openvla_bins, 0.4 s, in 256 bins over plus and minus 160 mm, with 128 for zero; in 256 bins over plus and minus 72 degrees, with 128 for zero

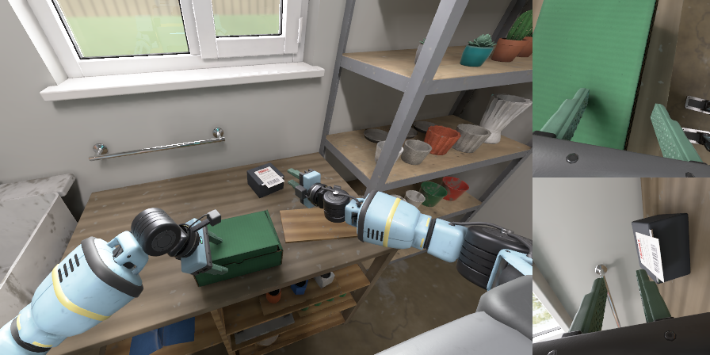R 89 -1 755, -50 -38 78, 11 87 48, 35. L -123 205 570, 41 49 76, 29 72 -63, 72. Base. Camera 627, 0 -78 -63

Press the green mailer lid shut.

127 126 133 128 128 128 81 127 142 138 126 129 128 168 128 128 128
